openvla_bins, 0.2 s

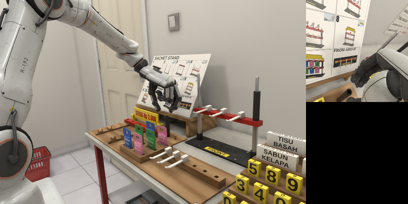R 52 22 957, 9 95 31, 97 -1 -24, 37, tips 21 37 177, 34 95 178, 9 96 178, -14 57 94, -30 55 85. Base. Camera 376, -7 -97 -22

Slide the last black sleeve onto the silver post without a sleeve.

130 134 131 128 128 128 69 128 128 128 128 128 128 128 128 128 128 128 128 128 128 128 128 128 128
